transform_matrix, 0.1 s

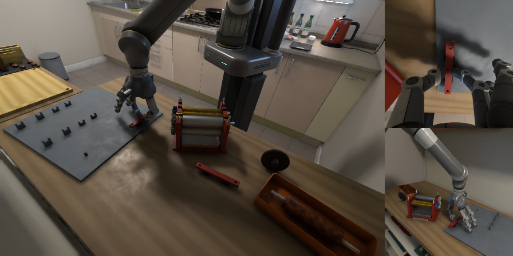R 567 103 39, 2 -4 -100, 47 -88 4, 10, tips 0 -18 175, 30 105 171, 0 15 177, -30 104 172. Base. Camera 745 682 480, -45 -62 -65, -84 54 7
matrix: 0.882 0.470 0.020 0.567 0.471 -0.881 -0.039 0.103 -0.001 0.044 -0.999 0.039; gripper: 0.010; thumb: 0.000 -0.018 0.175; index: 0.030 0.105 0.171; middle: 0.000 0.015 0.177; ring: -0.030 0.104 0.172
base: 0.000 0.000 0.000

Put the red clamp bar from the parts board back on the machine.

matrix: 0.882 0.470 0.020 0.568 0.471 -0.881 -0.039 0.103 -0.001 0.044 -0.999 0.052; gripper: 0.000; thumb: 0.000 0.008 0.162; index: 0.030 0.097 0.175; middle: 0.000 -0.024 0.154; ring: -0.030 0.100 0.174
